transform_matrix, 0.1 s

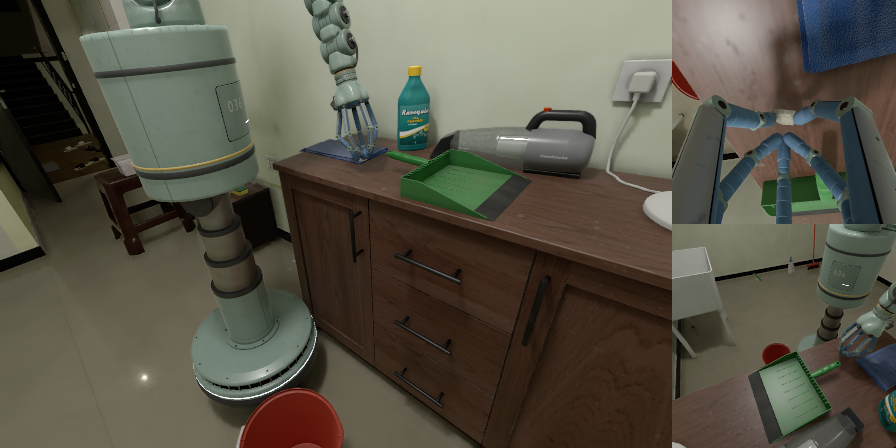R 423 137 850, 23 -25 -94, 95 -17 28, 13, tips 0 -25 191, 25 -8 191, 3 4 192, -5 7 193, -6 -2 191. Camera 499 -724 1129, -18 85 -50, 98 15 -9
matrix: 0.228 0.946 0.229 0.423 0.952 -0.168 -0.254 0.137 -0.202 0.276 -0.940 0.850; gripper: 0.013; thumb: 0.000 -0.025 0.191; index: 0.025 -0.008 0.191; middle: 0.003 0.004 0.192; ring: -0.005 0.007 0.193; little: -0.006 -0.002 0.191

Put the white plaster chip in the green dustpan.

matrix: 0.228 0.946 0.229 0.427 0.952 -0.168 -0.254 0.135 -0.202 0.276 -0.940 0.858; gripper: 0.000; thumb: 0.000 -0.024 0.191; middle: -0.001 -0.001 0.190; ring: -0.001 0.001 0.190; little: -0.003 0.000 0.190
